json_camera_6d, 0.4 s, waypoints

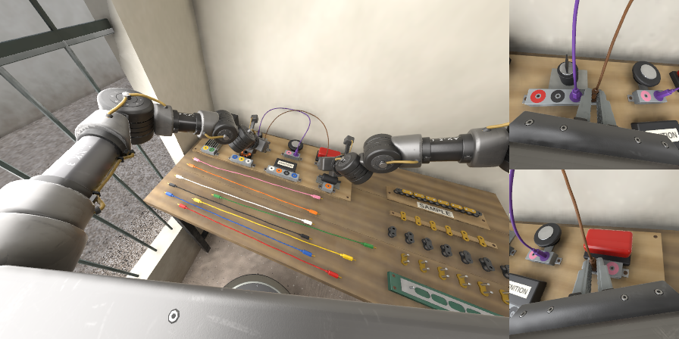R 291 -35 700, 1 -16 99, 100 1 -1, 11. L 40 -116 765, 42 -6 90, 82 44 -35, 11. Base. Camera 576, 0 -63 -78
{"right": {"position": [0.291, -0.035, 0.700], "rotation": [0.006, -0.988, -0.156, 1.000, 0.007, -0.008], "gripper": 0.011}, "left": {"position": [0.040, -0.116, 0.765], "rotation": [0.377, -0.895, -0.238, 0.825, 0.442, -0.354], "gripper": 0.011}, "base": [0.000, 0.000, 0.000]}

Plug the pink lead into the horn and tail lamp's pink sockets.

{"right": {"position": [0.291, -0.035, 0.697], "rotation": [0.004, -0.988, -0.157, 1.000, 0.006, -0.010], "gripper": 0.026}, "left": {"position": [0.040, -0.117, 0.763], "rotation": [0.379, -0.896, -0.230, 0.827, 0.440, -0.351], "gripper": 0.026}, "base": [0.000, 0.000, 0.001]}
